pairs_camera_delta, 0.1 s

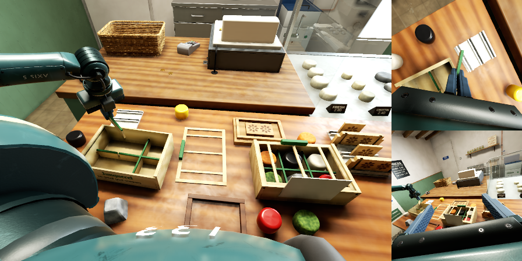R 472 96 172, -36 -62 70, 93 -22 28, 110. L -286 -51 620, -20 49 85, 75 -48 46, 4. Base. Head 30 46. Camera 1399, 0 -70 -72

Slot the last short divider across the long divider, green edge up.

R: position x=+0 y=+0 z=+0 | L: position x=+11 y=+16 z=-13 rotation rx=-0.3 ry=+12.5 rz=+13.0 grip=-4 | base forward=+0 left=+0 turn_left=+0.0
